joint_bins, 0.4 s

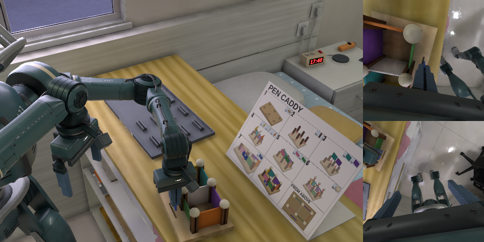R joints 125 21 -89 100 -56 97 -98, 352 -27 332, 0 0 -100, 0 -100 0, 110. L joints 79 39 -80 94 81 -94 6, 490 178 85, 0 1 -100, -75 -67 0, 3. Torso joints 410. Base. Camera 799 -563 980, -29 74 -60, 93 37 1

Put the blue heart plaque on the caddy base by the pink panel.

128 128 128 128 128 128 128 255 126 126 126 124 127 127 127 0 128 128 128 128
